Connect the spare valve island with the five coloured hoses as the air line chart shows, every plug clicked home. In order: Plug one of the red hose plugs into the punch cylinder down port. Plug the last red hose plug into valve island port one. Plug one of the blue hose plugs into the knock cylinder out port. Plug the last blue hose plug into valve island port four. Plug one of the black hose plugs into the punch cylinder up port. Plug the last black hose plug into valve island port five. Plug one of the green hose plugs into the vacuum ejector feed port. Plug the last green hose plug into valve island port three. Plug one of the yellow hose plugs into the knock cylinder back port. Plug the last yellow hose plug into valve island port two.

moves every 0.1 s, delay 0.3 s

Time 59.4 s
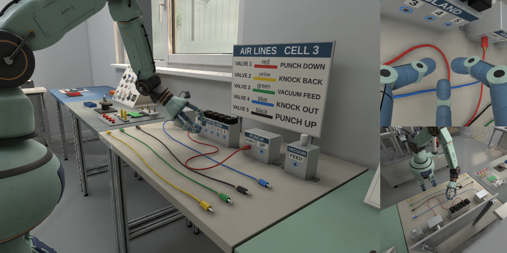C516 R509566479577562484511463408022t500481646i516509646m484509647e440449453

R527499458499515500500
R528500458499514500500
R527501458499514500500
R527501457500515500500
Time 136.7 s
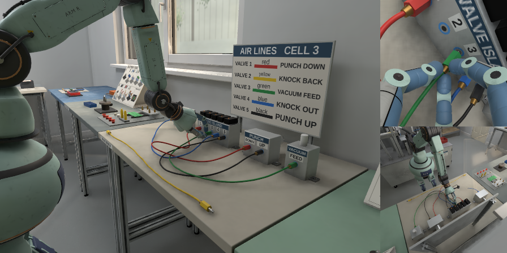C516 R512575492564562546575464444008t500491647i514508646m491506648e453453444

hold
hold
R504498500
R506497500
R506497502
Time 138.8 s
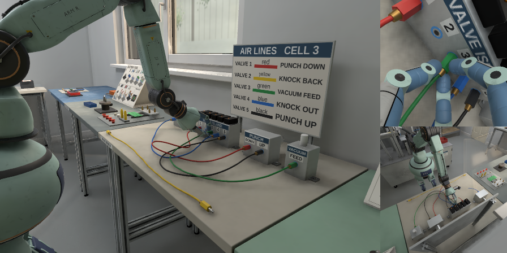C516 R514574494563563546575464445010t500489649i514508646m490506650e454453444

R498499497
hold
hold
R499499498t500487499i503502500m491501497
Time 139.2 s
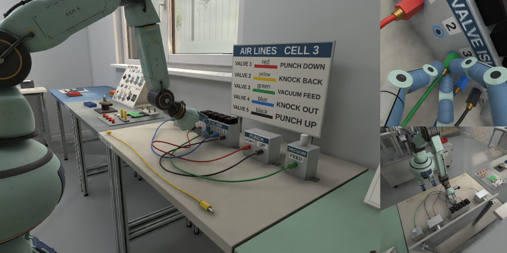C516 R514575493564562546575464444008t500492648i514508646m492509649e454453444

R498498497t500485498m489501496
R496498496t500484497m488501495
R496498497t500492499m492501499
R496496497t500500501
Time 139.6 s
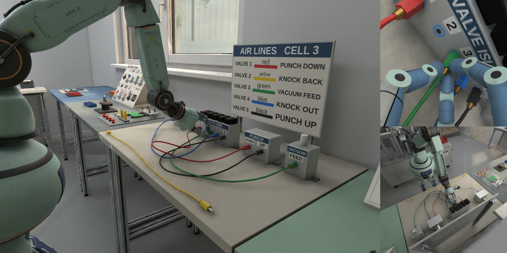C516 R513575493564561546575464444011t500489647i515509646m491509647e454453444

R494492497500499500500t500504502m498500502
R488487496500495500500m500500502
R482483496500491500500m502500501
R473485500500486500500
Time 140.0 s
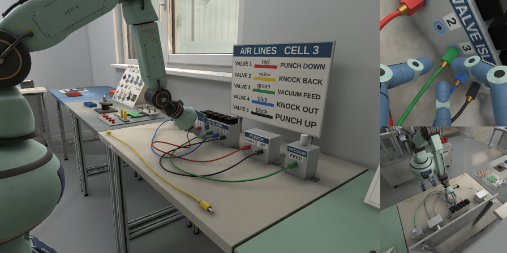C516 R512573491564561546575464444025t500478646i517510647m481510645e453452443

R464490505500483500500m502500500
R459495508500482500500
R458498509500481500500
R459499510500481500500
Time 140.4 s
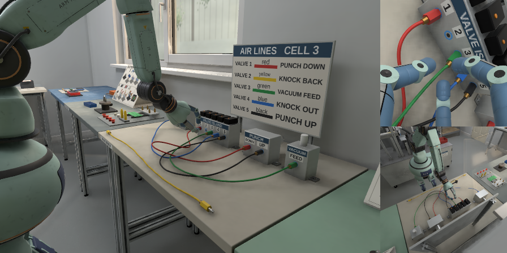C516 R502567491556561556583464457023t500481647i517510647m483510646e450445439

R459500509500481500500
R459500510501481500500
R459501510501481500500
R459501510500480500500
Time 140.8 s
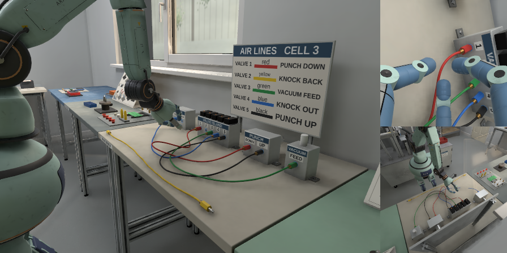C516 R483565495540561568591463481022t500481647i517510647m483510646e447442439

R459500510500480500500
R459500511500481500500
R459500511500481500500
R460500511500481500500
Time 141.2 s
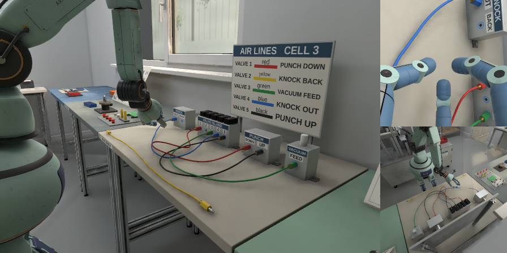C516 R465566499519561577592462507022t500481647i517510647m483510646e445441440

R459500511500481500500
R459501510500481500500
R460502510500481500500
R460505511500481500500
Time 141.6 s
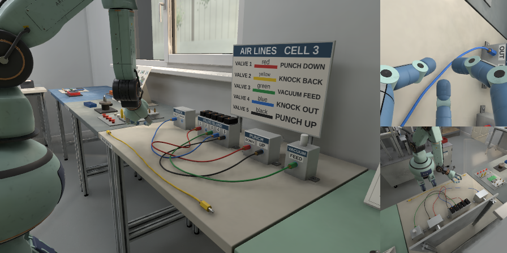C516 R446565504498561579587462532022t500481647i517510647m483510646e442441443

R461507510500481500500
R463512509500481500500
R467515508500481500500
R474515506500481500500
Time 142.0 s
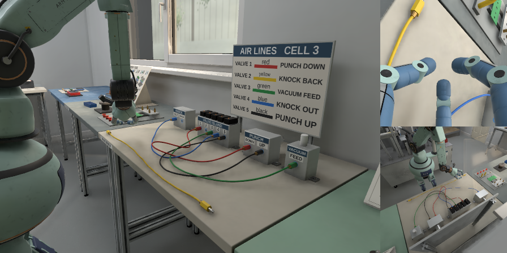C516 R428567508477561575574461555022t500481647i517510647m483510646e438442447

R483512505500483500500
R492507502500489500500
hold
hold
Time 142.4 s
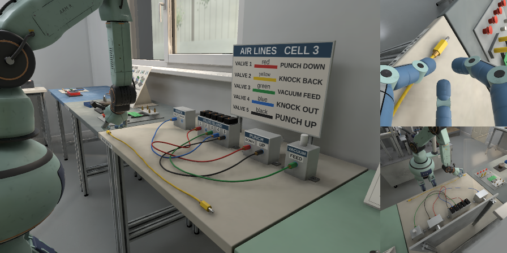C516 R414573511457562566556461573022t500481647i517510647m483510646e437448454

hold
R496501508
R493503516500501500500
R491505519
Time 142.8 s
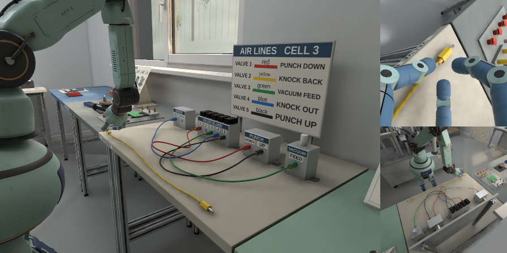C516 R412574511453562563551461577022t500481647i517510647m483510646e437450455

R492506518501501500500
R493509514
R495511511500501500500
R497511506500501500500
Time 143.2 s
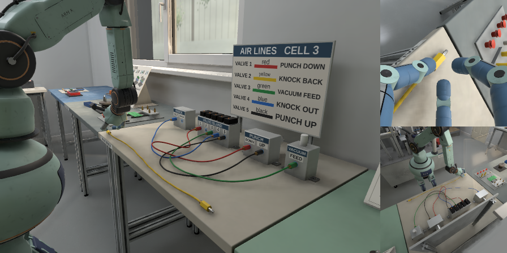C516 R409576518453562563551461576022t500481647i517510647m483510646e435451458

R499509503
hold
R500501500
hold
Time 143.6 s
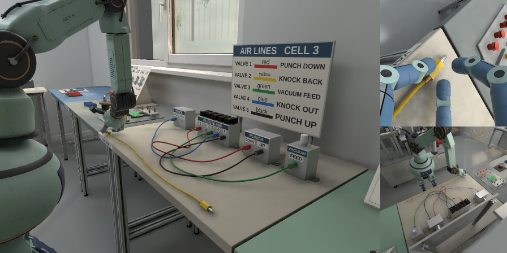C516 R408580522454561564552460575022t500481647i517510647m483510646e433456462

hold
Rt500515498i497498500m510494499
hold
Rm511494498
Rt500509497m512492496
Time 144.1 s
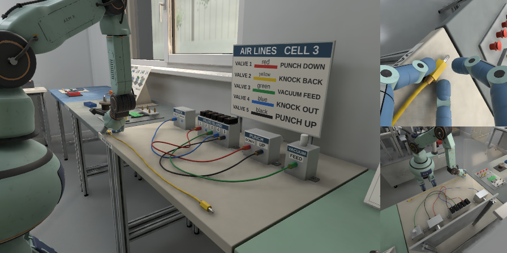C516 R407581522454561564553460575022t500481647i517510647m483510646e433457463

Rt500511495m513490494
Rt500514492
Rt500516490
Rt500517489
